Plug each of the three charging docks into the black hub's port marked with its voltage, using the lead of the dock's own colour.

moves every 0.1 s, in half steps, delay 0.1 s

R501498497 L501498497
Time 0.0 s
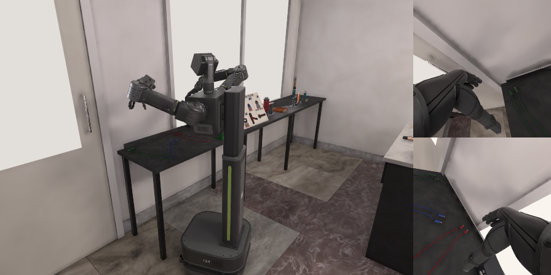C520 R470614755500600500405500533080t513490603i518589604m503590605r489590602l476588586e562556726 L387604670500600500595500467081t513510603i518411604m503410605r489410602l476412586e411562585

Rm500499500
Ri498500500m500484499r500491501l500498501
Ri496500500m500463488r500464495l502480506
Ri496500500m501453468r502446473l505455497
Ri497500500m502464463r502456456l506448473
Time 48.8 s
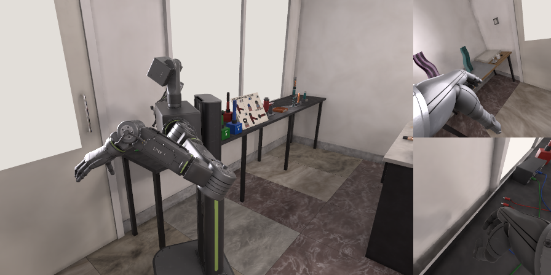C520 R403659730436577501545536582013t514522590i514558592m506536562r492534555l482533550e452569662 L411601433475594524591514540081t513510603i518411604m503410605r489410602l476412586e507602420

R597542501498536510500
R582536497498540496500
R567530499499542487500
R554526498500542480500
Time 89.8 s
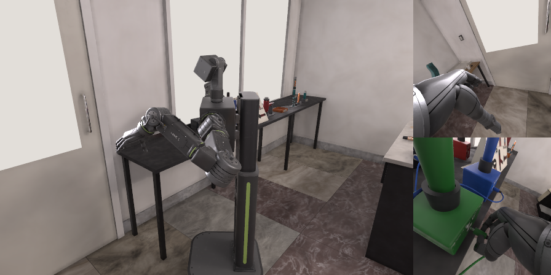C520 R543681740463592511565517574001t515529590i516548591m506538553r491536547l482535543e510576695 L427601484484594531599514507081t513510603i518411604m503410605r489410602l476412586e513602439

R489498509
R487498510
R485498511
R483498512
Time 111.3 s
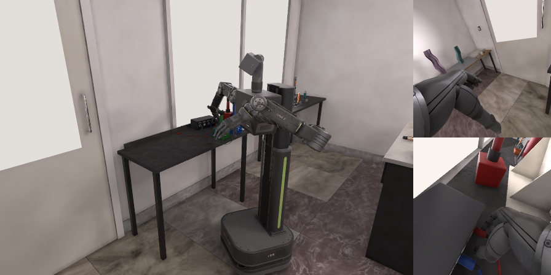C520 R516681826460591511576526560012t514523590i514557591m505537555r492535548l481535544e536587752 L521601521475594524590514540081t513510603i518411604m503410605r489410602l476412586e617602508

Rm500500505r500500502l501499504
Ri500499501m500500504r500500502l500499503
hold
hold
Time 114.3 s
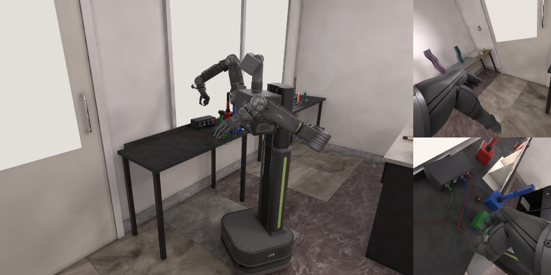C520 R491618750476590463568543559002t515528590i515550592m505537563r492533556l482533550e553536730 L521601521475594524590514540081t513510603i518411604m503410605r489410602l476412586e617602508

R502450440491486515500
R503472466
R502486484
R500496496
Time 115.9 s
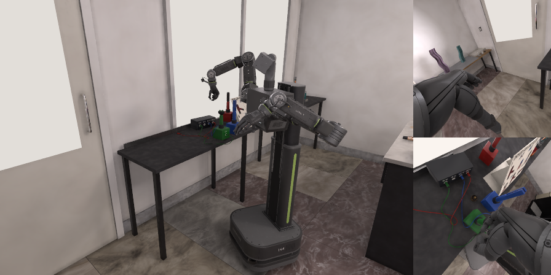C520 R507610749473586456558551564002t515528590i515550592m505537563r492533556l482533550e574535740 L542601531474594523589514543081t513510603i518411604m503410605r489410602l476412586e638601521

B490492503
B484488504
B477484505
B472480506
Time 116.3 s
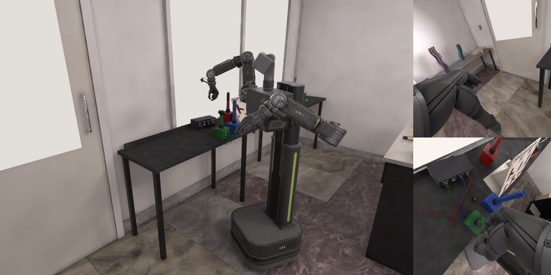C520 R510610754473586456557551564002t515528590i515550592m505537563r492533556l482533550e579535746 L548601537474594523589514544081t513510603i518411604m503410605r489410602l476412586e645602528

B468476507
B464473509
B460470510
B456467510
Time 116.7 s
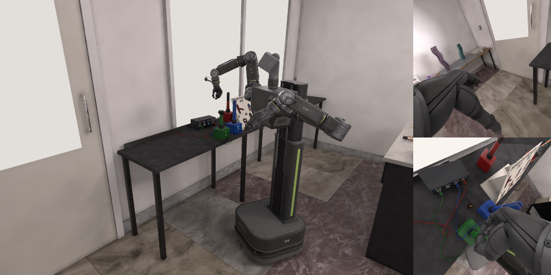C520 R518610768475586456556550566002t515528590i515550592m505537563r492533556l482533550e587534762 L561601551474594523588514546081t513510603i518411604m503410605r489410602l476412586e659602545

B452465511
B450463512
B447461513
B445459513
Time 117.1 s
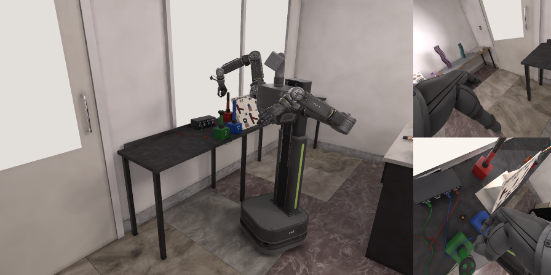C520 R529610788476586455553551568002t515528590i515550592m505537563r492533556l482533550e598534784 L581601573472594522586514549081t513510603i518411604m503410605r489410602l476412586e678602570

B444458513
B443457514
B443457514
B443457514
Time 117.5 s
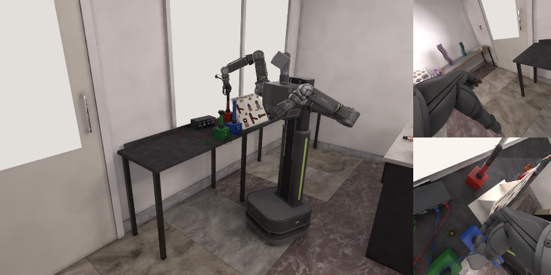C520 R541610811478586454550551570002t515528590i515550592m505537563r492533556l482533550e610534809 L601601598472594520584514553081t513510603i518411604m503410605r489410602l476412586e698602599

B443458513
B444458513
B446459513
B448461512
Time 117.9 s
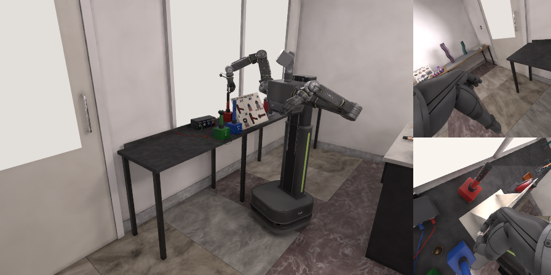C520 R552610834480586453547551572002t515528590i515550592m505537563r492533556l482533550e620535835 L620601624471594519582514556081t513510603i518411604m503410605r489410602l476412586e717602629

B451464512
B454466511
B458468510
B461471509
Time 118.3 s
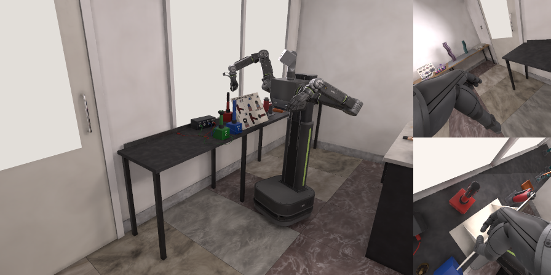C520 R560610853482586452545551573002t515528590i515550592m505537563r492533556l482533550e628535857 L636601646470594518580514559081t513510603i518411604m503410605r489410602l476412586e732602654

B465475508
B470478507
B475482506
B480485505
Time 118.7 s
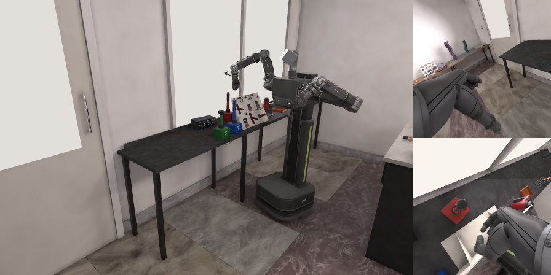C520 R565610866483586451543551574002t515528590i515550592m505537563r492533556l482533550e633535871 L645601660470594517578514560081t513510603i518411604m503410605r489410602l476412586e742602670

B486489504
B491493502
B495497501
B494493501
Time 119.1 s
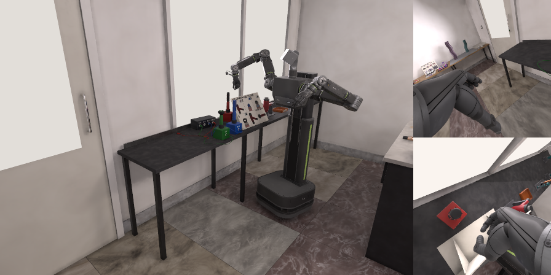C520 R566610870483586451543551575002t515528590i515550592m505537563r492533556l482533550e635535876 L648601665470594517578514561081t513510603i518411604m503410605r489410602l476412586e745602676

B486482503
B477471505
B472464507
B472463507
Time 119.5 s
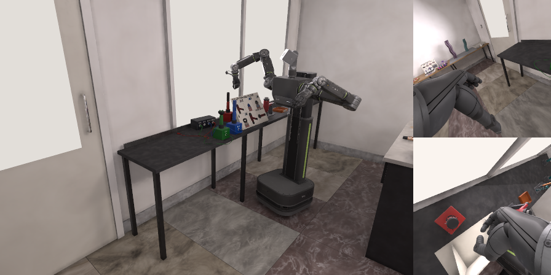C520 R567610882484586451542551576002t515528590i515550592m505537563r492533556l482533550e635535889 L652601678469594517577514562081t513510603i518411604m503410605r489410602l476412586e748602691

B477470505
B486482503
hold
hold
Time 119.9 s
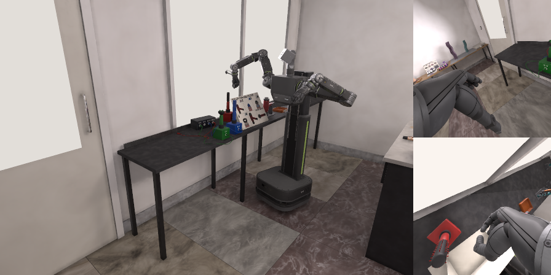C520 R567610893484586451541551576002t515528590i515550592m505537563r492533556l482533550e635534900 L654601690469594516576514563081t513510603i518411604m503410605r489410602l476412586e750602703

hold
hold
hold
hold
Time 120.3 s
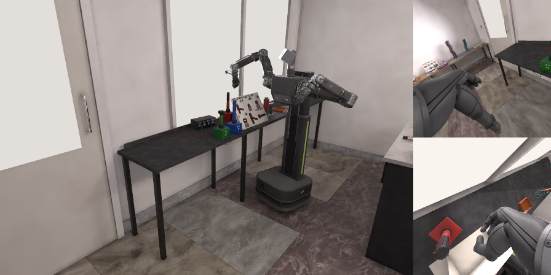C520 R567610892484586451541551576002t515528590i515550592m505537563r492533556l482533550e635535899 L654601689469594516576514563081t513510603i518411604m503410605r489410602l476412586e750602702

hold
hold
R505514496497500503500
R508532494492500506500e512524527
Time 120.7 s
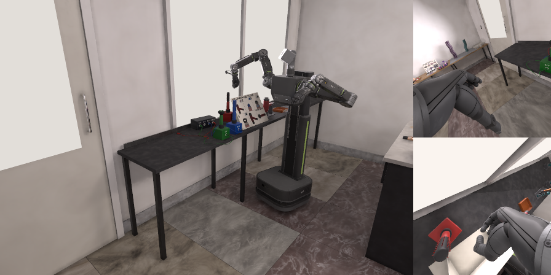C520 R567611892484586451541551576002t515528590i515550592m505537563r492533556l482533550e635535900 L654601689469594517576514563081t513510603i518411604m503410605r489410602l476412586e750602703

R515562489485502511500e522546549
R519586483480502515500e529570566
R520604476476504519500e526572563
R519614468475504522500e515564550
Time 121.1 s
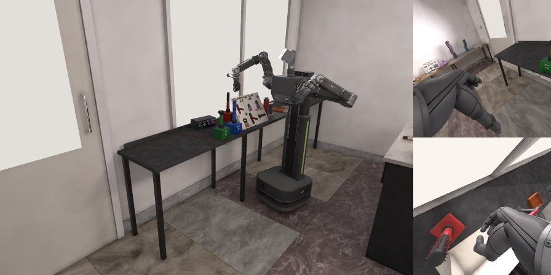C520 R569623889477579443537562570002t515528590i515550592m505537563r492533556l482533550e639544909 L654601689469594517576514563081t513510603i518411604m503410605r489410602l476412586e750602702

R514616461475504522500
R510616458477504521500
R507614457478506519500
R504610459481506517500
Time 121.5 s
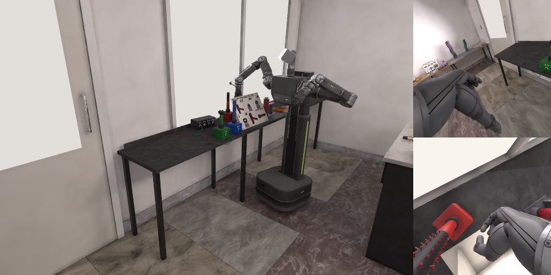C520 R570642882466566433530575559002t515528590i515550592m505537563r492533556l482533550e637553915 L654601689469594517576514563081t513510603i518411604m503410605r489410602l476412586e750602703

R503600466484504514500e440532509
R502586475489504509500e441528504
R504564483492502506500
R502542490
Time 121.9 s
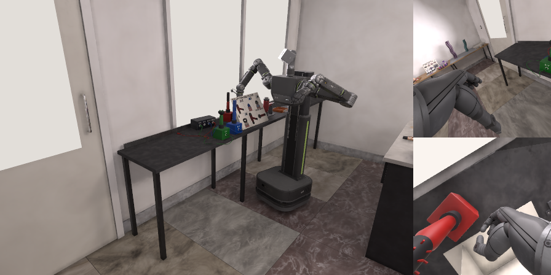C520 R570657877461558429526581552002t515528590i515550592m505537563r492533556l482533550e628558916 L654601689469594516576514563081t513510603i518411604m503410605r489410602l476412586e750602703

R503522497
hold
hold
hold
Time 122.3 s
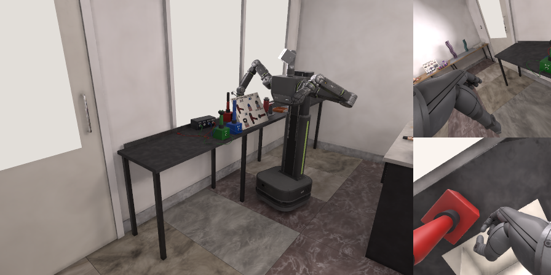C520 R571660876461557428526582551002t515528590i515550592m505537563r492533556l482533550e626559916 L654601689469594516576514563081t513510603i518411604m503410605r489410602l476412586e750602703

hold
hold
R500500500
R498500501
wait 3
R500508500
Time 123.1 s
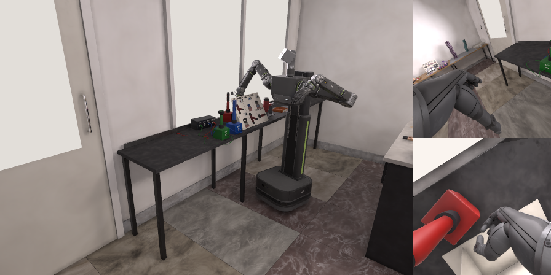C520 R570660876461557428526582551002t515528590i515550592m505537563r492533556l482533550e626560916 L654601689469594516576514563081t513510603i518411604m503410605r489410602l476412586e750602703

R500518500
R499528498500502500500
R499536498
R499540498
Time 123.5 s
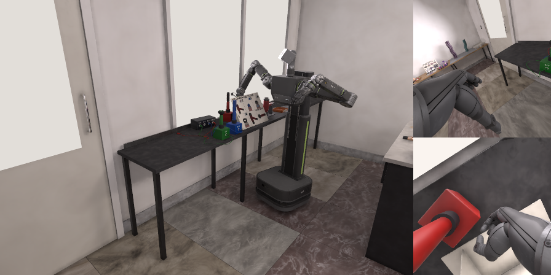C520 R570664876460557428526582551002t515528590i515550592m505537563r492533556l482533550e623561916 L654601689469594516576514563081t513510603i518411604m503410605r489410602l476412586e750602703

R499542498
R499542498
R499538498501500502500
R495528502
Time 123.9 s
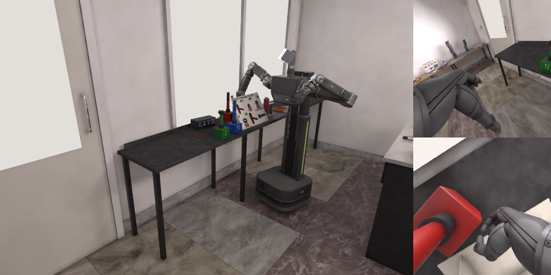C520 R570671876460557428526582551002t515528590i515550592m505537563r492533556l482533550e617565916 L654601689469594516576514563081t513510603i518411604m503410605r489410602l476412586e750602703

R488516507
R486508513
R483504516500498500500
R482502519500494500500
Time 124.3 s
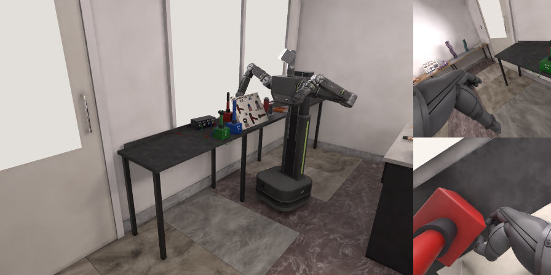C520 R568674877460557428526582551002t515528590i515550592m505537563r492533556l482533550e616568916 L654601689469594516576514563081t513510603i518411604m503410605r489410602l476412586e750602703

R481500521500492500500
R478500525501492502500
R475502527501492502500
R472502525500490500500
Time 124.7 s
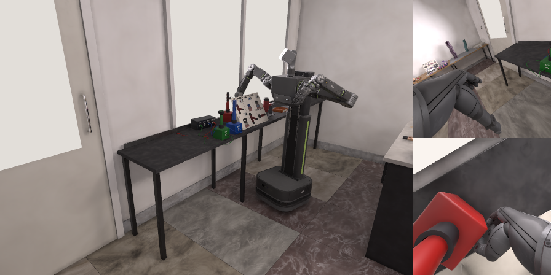C520 R566674880463557427523582552002t513528590i515550592m505537563r492533556l482533550e617570918 L655601689469594517576514563081t513510603i518411604m503410605r489410602l476412586e750602702

R469502524500490500500
R468504523500490500500t503500501
R468504523501490502500
R469504520501492502500t504500501
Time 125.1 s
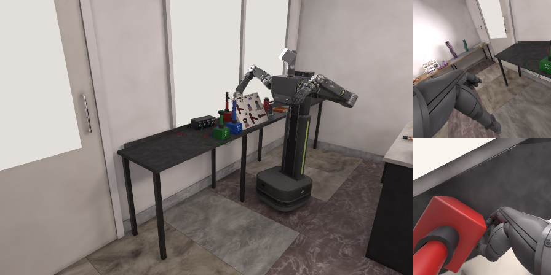C520 R563674884468558425521582554002t512529590i515550592m505537563r492533556l482533550e618573919 L655601689469594517576514563081t513510603i518411604m503410605r489410602l476412586e750602702

R475504518500494500500
R479502512500496500500t505500501
hold
Rt506501501
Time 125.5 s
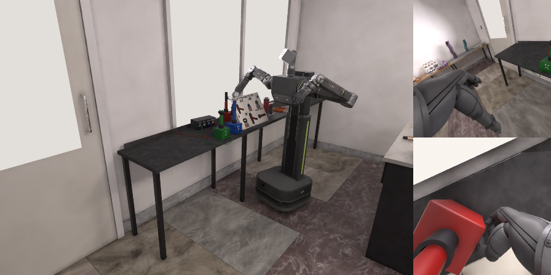C520 R561674886470558424519582554002t512528590i515550592m505537563r492533556l482533550e618574919 L654601689469594517576514563081t513510603i518411604m503410605r489410602l476412586e750602703

R489502500
Rt507501501
hold
R494502501t508501501
R500502500
R508500499t509494502i499507500
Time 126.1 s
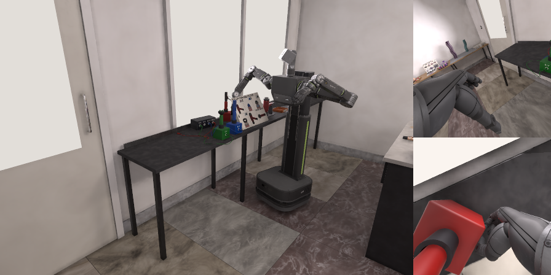C520 R561674886469558424519582555002t513529591i515550592m505537563r492533556l482533550e618574919 L654601689469594516576514563081t513510603i518411604m503410605r489410602l476412586e750602703

R515492500502498499500t508492501i498509500
R518474505507494497500t507491500i499506500
R515446513514490496500t504491500
R509418525521486493500t501493499
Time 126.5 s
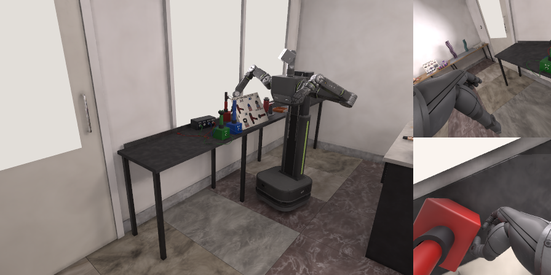C520 R564671887472561425518580558014t521521591i514558592m505537563r492533556l482533550e621570919 L654601689469594516576514563081t513510603i518411604m503410605r489410602l476412586e750602703

R499398533529482492500t497498500
R491384539535480491500t494502500
R483378540538478492500t494504500
R480374539539478494500
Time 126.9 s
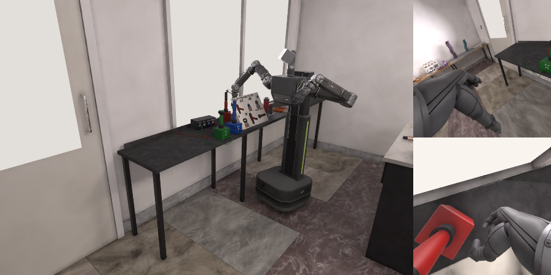C520 R563653893483574436515567573015t516520591i514557592m505537563r492533556l482533550e626558916 L654601689469594516576514563081t513510603i518411604m503410605r489410602l476412586e750602702

R480372539540478496500
R481370537540480497500
R483368531542482501500
R486370528542484506500
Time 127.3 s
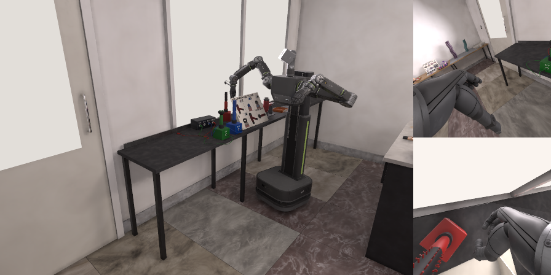C520 R560632900490588453506548588013t514521591i514557592m505537563r492533556l482533550e630548911 L654601689469594516576514563081t513510603i518411604m503410605r489410602l476412586e750602703

R490370522541484508500
R495386518535488511500
R497410512528490509500
R499440507518494507500
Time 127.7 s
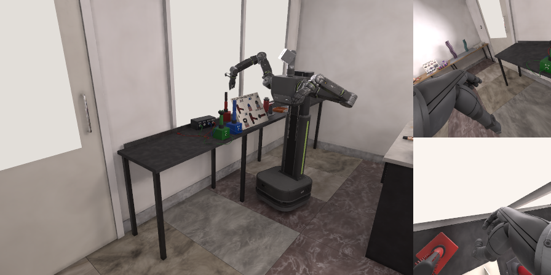C520 R559613904489595472497528596013t514521591i514557592m505537563r492533556l482533550e635540905 L654601689469594516576514563081t513510603i518411604m503410605r489410602l476412586e750602703

R497468503
R499486503
hold
hold
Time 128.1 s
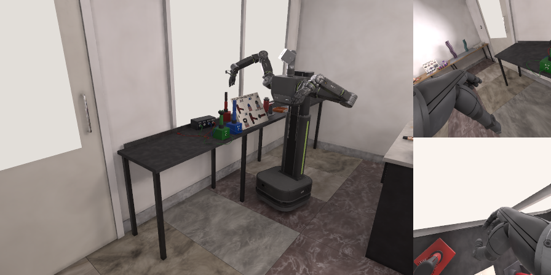C520 R558609904487596475496524597013t514521591i514557592m505537563r492533556l482533550e636538903 L654601689469594516576514563081t513510603i518411604m503410605r489410602l476412586e750602702

hold
B501501500
B506506502
B516515506
B527526510
